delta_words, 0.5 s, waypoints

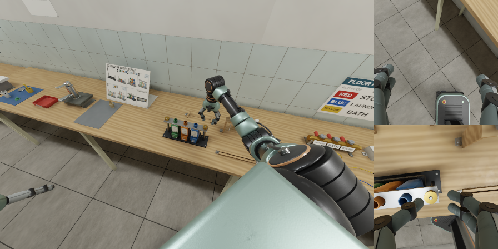R 128 578 569, 0 100 0, 94 0 -35, 38, tips 0 -28 145, 12 27 147, -12 27 147. L -504 471 111, -20 91 37, 82 -5 56, 126, tips 0 75 145, 12 -74 147, -12 -74 147. Base. Head -35 47. Camera 1595, 0 73 68, 100 0 0

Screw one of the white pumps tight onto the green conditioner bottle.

R right 48 up 17 away 18 ccw 57 open 4t500498500i500502500m500501500 L right 0 tipaway 0 B500500500
